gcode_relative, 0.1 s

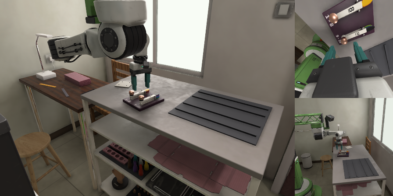R 579 145 967, 0 1 -100, 92 -40 0, 60. Base. Camera -81 -412 1321, 71 56 -44, 61 -79 -1

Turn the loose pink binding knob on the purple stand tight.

G91 G1 X0.2 Y-0.3 Z8.2
